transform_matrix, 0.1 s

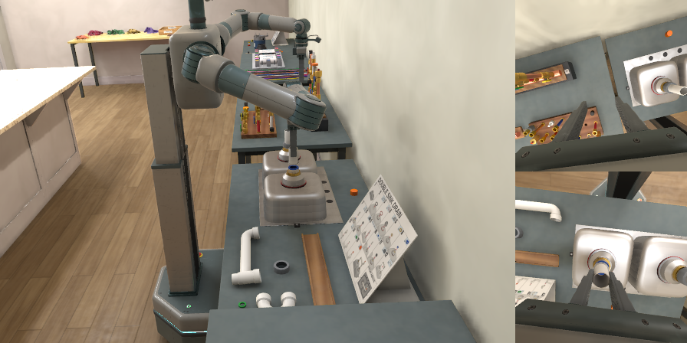R 412 -103 265, 0 -1 -100, 4 100 -1, 35. L 505 501 426, 0 0 -100, -11 -99 0, 67. Base. Camera 278 -1848 984, -1 91 -42, 100 -1 -4
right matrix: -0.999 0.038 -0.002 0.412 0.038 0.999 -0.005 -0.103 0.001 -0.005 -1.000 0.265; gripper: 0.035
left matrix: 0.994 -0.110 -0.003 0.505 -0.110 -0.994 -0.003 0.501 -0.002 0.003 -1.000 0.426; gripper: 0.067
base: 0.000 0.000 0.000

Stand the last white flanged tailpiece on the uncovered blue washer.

right matrix: -1.000 0.027 0.003 0.412 0.027 1.000 0.003 -0.100 -0.003 0.003 -1.000 0.252; gripper: 0.000
left matrix: 0.994 -0.111 -0.002 0.505 -0.111 -0.994 -0.003 0.500 -0.001 0.003 -1.000 0.427
